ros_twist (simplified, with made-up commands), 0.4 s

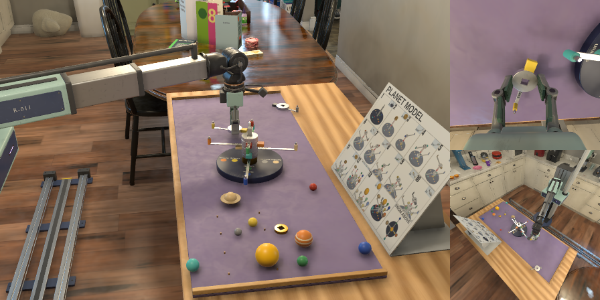R 839 238 47, 0 0 -100, -8 -100 0, 47. Camera 594 -1371 819, 12 88 -47, 99 -14 -2

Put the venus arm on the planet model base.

twist: {linear: {x: 0.008, y: -0.131, z: 0.187}, angular: {x: 0.00, y: -0.01, z: 0.12}}
gripper: {position: 0.037}
